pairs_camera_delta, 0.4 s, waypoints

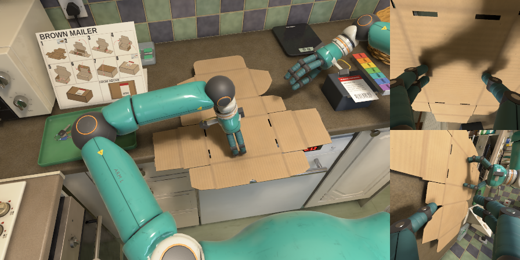R 307 -149 803, -73 59 33, -50 -15 -85, 66, tips 0 -42 146, 12 41 147, -12 41 147. L 125 17 804, 28 46 84, -15 -84 51, 97, tips 0 58 145, 12 -56 146, -12 -56 147. Base. Camera 1617, -5 -62 -79

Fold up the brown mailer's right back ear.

R: position x=+0 y=+9 z=+24 rotation rx=-9.4 ry=+4.0 rz=+13.1 grip=+1 thumb thumb_x=+0 thumb_y=+0 thumb_z=+0 index index_x=+0 index_y=+1 index_z=+0 middle middle_x=+0 middle_y=+0 middle_z=+0 | L: position x=-1 y=+6 z=+4 rotation rx=+7.7 ry=-1.0 rz=+0.5 grip=-1 thumb thumb_x=+0 thumb_y=-2 thumb_z=+1 index index_x=+0 index_y=+0 index_z=+1 middle middle_x=+0 middle_y=+0 middle_z=+0 | base forward=+0 left=+0 turn_left=+0.0
